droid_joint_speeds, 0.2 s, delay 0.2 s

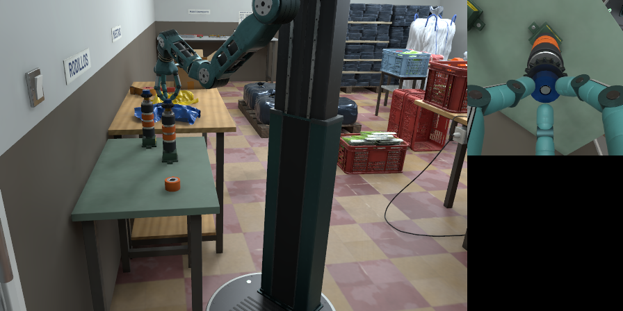R joints 91 42 77 -14 -82 -161, 42 -567 280, 0 0 -100, 39 92 0, 25, tips 0 -21 153, 18 11 152, -18 10 152. Torso joints 766. Base. Camera 1015 725 636, -68 -64 -36, -69 73 2

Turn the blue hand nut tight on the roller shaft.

[-0.19, 0.32, -0.68, -1.14, -0.52, 1.96, 0.83, 0.000, 0.000, -0.005, -0.005, -0.002, -0.001, 0.000, 0.000, 0.000, -0.001, 0.000, 0.000, 0.00]
